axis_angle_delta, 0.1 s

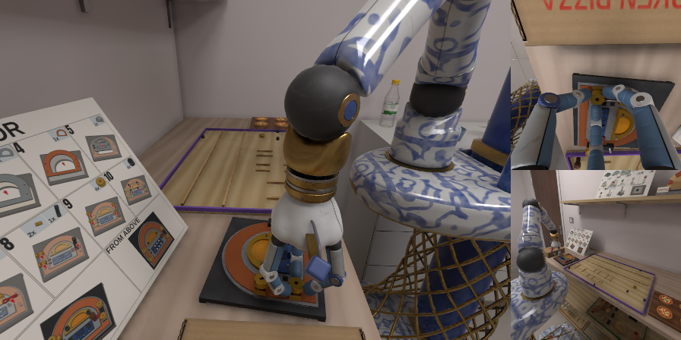R 404 391 45, 2 -1 -100, 86 -50 2, 21, tips 0 -17 145, 18 9 146, -16 10 146. Base. Camera 451 669 348, 5 -90 -42, -100 -6 1

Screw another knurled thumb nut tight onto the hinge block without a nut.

position: 0.0 -0.1 0.1; rotation: -0.01 0.00 1.00 30.9; gripper: 2.2; thumb: 0.0 -0.1 0.0; index: -0.1 -0.1 0.0; middle: 0.0 0.0 0.0
base: 0.0 0.0 0.0
